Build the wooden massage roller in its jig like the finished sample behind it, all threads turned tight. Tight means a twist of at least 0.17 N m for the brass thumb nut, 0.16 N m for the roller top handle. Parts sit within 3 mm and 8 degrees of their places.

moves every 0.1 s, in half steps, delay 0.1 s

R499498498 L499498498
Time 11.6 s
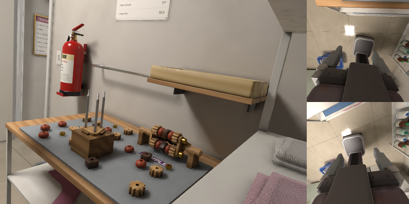C510 R382558374500600500568500426094e369434355 L345551442501600500568500427094e316435418

R499492498 L499492498
R499480498e500482500 L499478498e500482500
R499464498e501466502 L499462498e500464500
R499452498e501454502 L499454498e501456502
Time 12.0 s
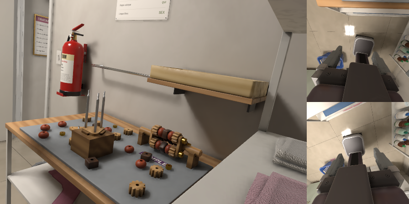C510 R382554374500600500567500426094e369430354 L345547442501600500568500427094e316431418

R499454498e500456500 L499456498e501458502
R499464498e503464505 L499464498e504462502
R499480498e503480505 L499480498e504478502
R499494498
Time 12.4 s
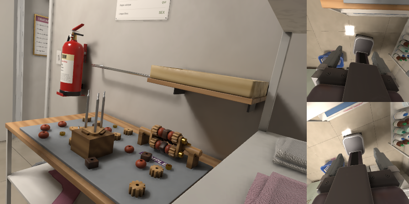C510 R382547374500600500567500426094e369423355 L345540442501600500568500427094e317424418

L499498498
hold
hold
hold
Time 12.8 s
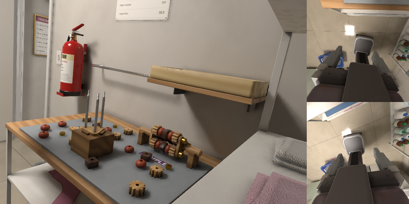C510 R382547374500600500567500426094e369423355 L345540442501600500568500427094e316424418

B503498501
B510494503
B519489505
B528483507
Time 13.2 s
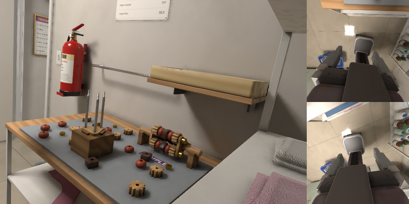C510 R384547375500600500568500427094e373423356 L347540443501600501568500427094e320424419

B536478509
L507500500 B543475511
B550471512
B555468514
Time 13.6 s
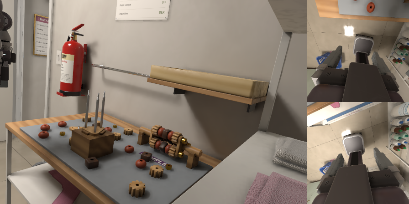C510 R404547382500600500570500429094e392423363 L365540449501600501571500429094e337424424

B558466515
B560466515
B562464515
B561464516
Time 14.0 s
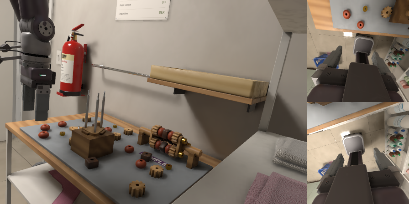C510 R430547394500600500573500432094e420423373 L388540458501600500574500432094e362424432

B560465516
B557467514
B553469513
B547472512
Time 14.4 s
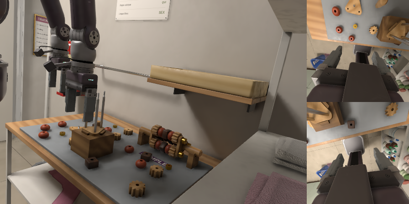C510 R455547405500600500576500435094e445423385 L411540468500600500576500435094e385424441

B540476511
B533481508
B526485506
B517490504
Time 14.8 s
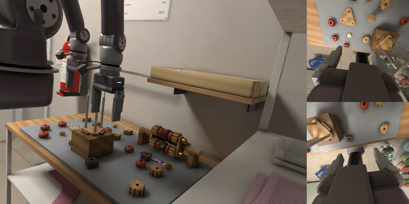C510 R470547413499600500578500437094e460423392 L424540474500600501578500437094e398424446

B508495502
hold
hold
hold
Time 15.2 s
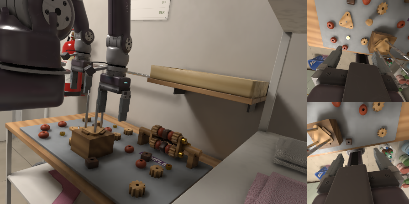C510 R472547414500600500578500437094e462423393 L425540475501600501578500438094e400424447

hold
hold
hold
hold
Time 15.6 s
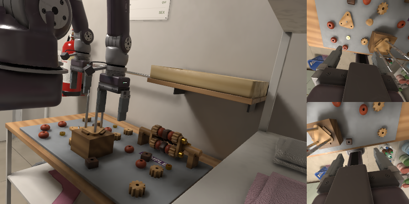C510 R472547414500600500578500437094e463423393 L425540476501600500578500438094e401424447

hold
hold
hold
R507508493500500500471 L498506511500500500471
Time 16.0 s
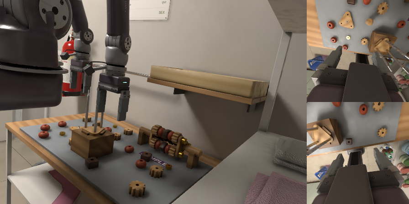C510 R472547414500600500578500437094e463423393 L425540475501600501578500438094e401424447

R519522485500502500500 L496516527502498499500
R535542472500504500500 L492530550502496499500
R550558460500508500500 L491544573503494498500
R565576450502510499500 L488556594505492497500
